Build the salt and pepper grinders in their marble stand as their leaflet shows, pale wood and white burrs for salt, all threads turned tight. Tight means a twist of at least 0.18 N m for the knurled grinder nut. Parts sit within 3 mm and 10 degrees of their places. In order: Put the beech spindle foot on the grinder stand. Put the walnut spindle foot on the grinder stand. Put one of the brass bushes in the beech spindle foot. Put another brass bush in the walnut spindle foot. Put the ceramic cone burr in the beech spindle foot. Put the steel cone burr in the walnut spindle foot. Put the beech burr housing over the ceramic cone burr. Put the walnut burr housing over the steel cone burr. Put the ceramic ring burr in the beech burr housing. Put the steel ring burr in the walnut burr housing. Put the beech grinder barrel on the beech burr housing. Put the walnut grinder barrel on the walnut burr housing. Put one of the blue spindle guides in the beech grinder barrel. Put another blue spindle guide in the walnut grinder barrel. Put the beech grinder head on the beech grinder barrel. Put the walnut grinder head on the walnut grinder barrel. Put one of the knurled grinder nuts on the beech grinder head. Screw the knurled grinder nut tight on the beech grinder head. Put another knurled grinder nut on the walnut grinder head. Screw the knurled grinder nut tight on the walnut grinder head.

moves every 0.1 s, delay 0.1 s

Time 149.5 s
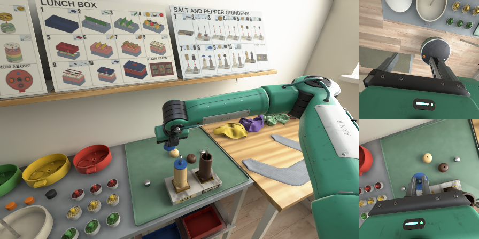C531 R492597369484586548595500531014e593538345 L387561256501600501592499539110e347548183 E478530

R556477485499495499500
R552480486500495499500
R544485489
R534492491500499500500
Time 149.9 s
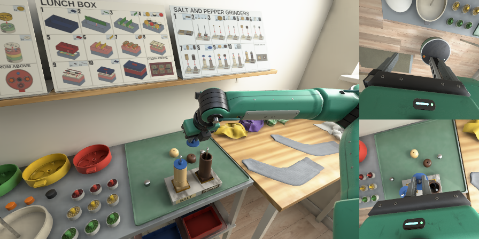C531 R514587363481587546592500538014e618541332 L386560256501600501592499539110e347548183 E478530

R523499494e520507483
R514503496
R508504498
R504504499
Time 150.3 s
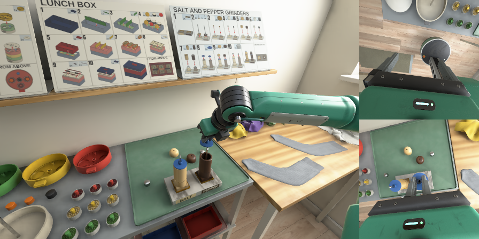C531 R525586361480587546592500539014e629545324 L386560256501600501592499539110e347548184 E478530

hold
hold
hold
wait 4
R500502498
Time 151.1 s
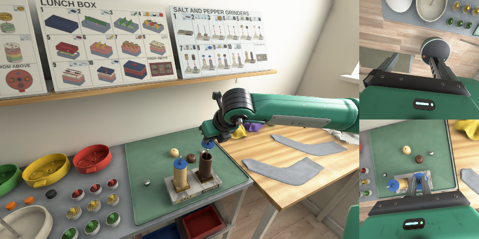C531 R526587361481587546592500539014e629545324 L386560256500600501592499539110e347548183 E478530

R500504497
R500506497
R501508498
R501514499
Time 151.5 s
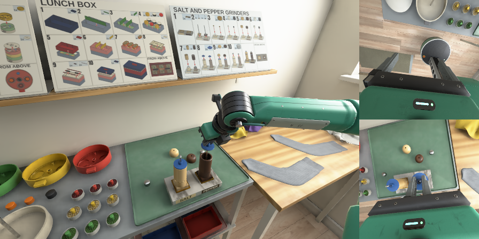C531 R525589360481587546592500539014e629546324 L386560256500600501592499539110e347548183 E478530

R501520500
R501522499
R501521499
R501516499
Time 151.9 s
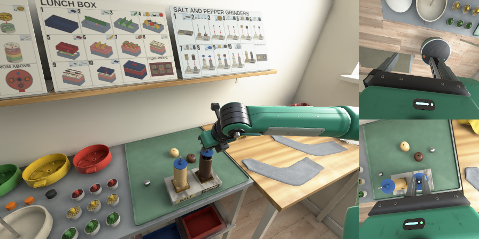C531 R526598360481587546592500539014e629549324 L386560256500600501592499539110e347548183 E478530

R500511499
R500505499
hold
hold
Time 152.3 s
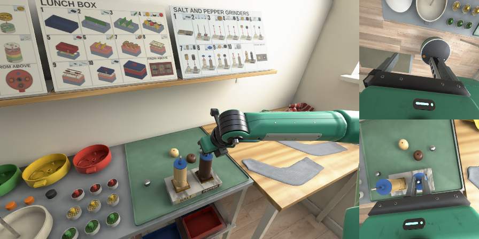C531 R525602360481586546592500539014e629551325 L386561256500600501592499539110e347548184 E478530

R501500499499500500540
R501500499499500500540
R501500499500500500540
R500500499500500500528
hold
